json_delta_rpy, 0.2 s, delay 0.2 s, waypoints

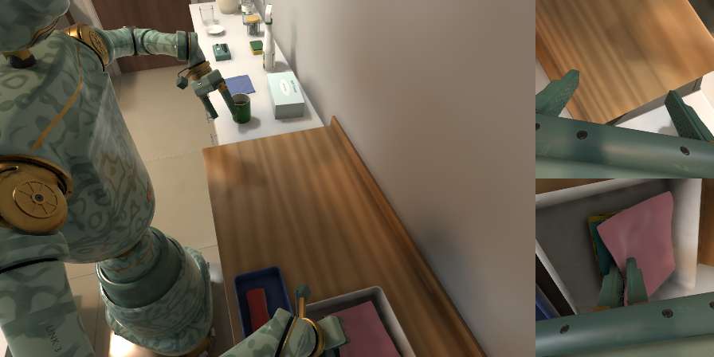R 546 -429 39, 62 2 -78, 78 4 62, 7. L 381 225 180, 35 -44 -83, -51 65 -56, 107. Base. Camera 371 -551 767, 12 63 -77, 98 -20 -1

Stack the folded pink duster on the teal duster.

{"right": {"position": {"x": -6.5, "y": -0.3, "z": 2.9}, "rotation": {"roll": -0.1, "pitch": 0.0, "yaw": 0.0}, "grip": 0.13}, "left": {"position": {"x": 0.1, "y": -0.1, "z": -0.3}, "rotation": {"roll": -0.1, "pitch": 0.2, "yaw": 0.0}}, "base": {"forward": 0.2, "left": -0.2, "turn_left": 0.0}}
